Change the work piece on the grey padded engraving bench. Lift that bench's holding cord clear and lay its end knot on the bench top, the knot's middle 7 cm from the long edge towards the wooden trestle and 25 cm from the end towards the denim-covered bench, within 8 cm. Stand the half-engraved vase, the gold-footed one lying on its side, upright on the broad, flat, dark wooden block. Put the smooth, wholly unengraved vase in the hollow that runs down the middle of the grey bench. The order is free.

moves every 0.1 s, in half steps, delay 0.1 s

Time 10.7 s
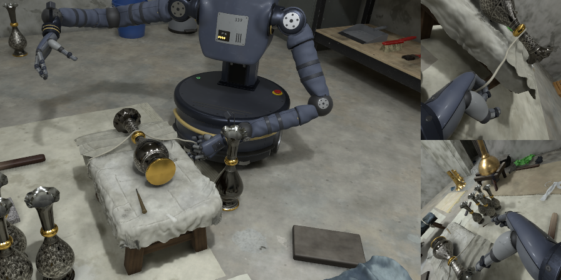C532 R374640592568554451432524431096t515488623i521606624m504606625r487607622l472604602e399627698 L492715597424534556548471583003t515483624i520465573m505464571r488422622l473420609e616672606

L506444511479504496500
L504444515479504496500
L503442513479502496500
L503440513478502497500
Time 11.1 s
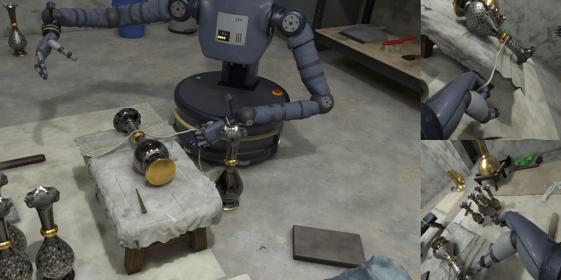C532 R374640592568554451432524431096t515488623i521606624m504606625r487607622l472604602e399627698 L494703599427545551549483585004t515483624i520464570m505464571r488422622l473420609e619675615

L503440510479504499500
L502440506482504499500
L500438500482502499500
L499434496483500501500
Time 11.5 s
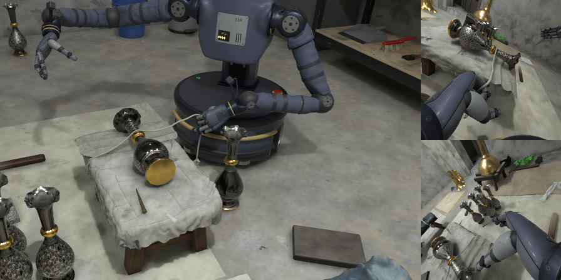C532 R374640592568554451432524431096t515488623i521606624m504606625r487607622l472604602e399627698 L495689600428554545551497586004t515483624i520464570m505464571r488422622l473420609e620675617

L497434490484498502500
L496432485484498505500
L495430481484498505500
L494430477484498505500
